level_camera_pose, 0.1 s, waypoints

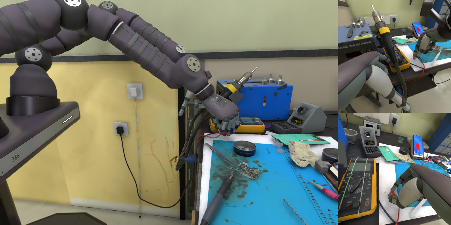R 182 282 623, 15 95 27, 80 4 -60, 0, tips 15 30 139, 15 51 140, 7 37 66, -9 35 58, -23 35 52. L 105 264 767, -8 84 -54, -99 2 17, 82, tips 15 25 137, 15 -109 141, 7 -35 80, -9 -32 70, -22 -31 62. Camera 477, -1 32 95, 100 3 0
R545570406515595527580504440000t500500500i500500500m500500500r500500500l500500500 L526566442492584446401502517082t500500500i500500500m500500500r500500500l500500500

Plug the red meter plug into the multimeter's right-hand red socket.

R545565408513594530587503450000t502514496i503486494m500499501r500500501 L526567442491584446401500516082i498498499
